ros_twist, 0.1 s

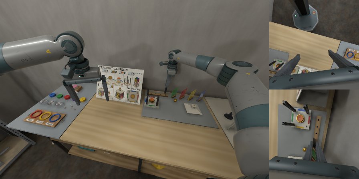R 725 -431 140, 0 0 -100, 92 -39 0, 13. L 509 115 282, 0 0 -100, 0 100 0, 128. Base. Camera 141 -19 612, 77 -16 -62, -21 -98 0

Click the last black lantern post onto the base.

right_twist: {linear: {x: -0.059, y: 0.189, z: 0.003}, angular: {x: 0.00, y: 0.00, z: 0.00}}
right_gripper: {position: 0.000}
left_twist: {linear: {x: 0.000, y: 0.000, z: 0.000}, angular: {x: 0.00, y: 0.00, z: 0.00}}
left_gripper: {position: 0.128}
cmd_vel: {linear: {x: 0.000, y: 0.000}, angular: {z: 0.00}}
